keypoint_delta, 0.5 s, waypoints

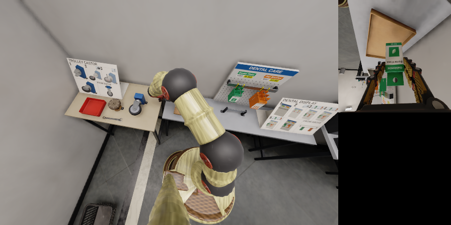R 106 794 506, 74 64 21, -27 -1 96, 55. Base. Camera 944, 0 90 43, 100 0 0

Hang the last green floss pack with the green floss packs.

R657405424453536584388537533 B500500500
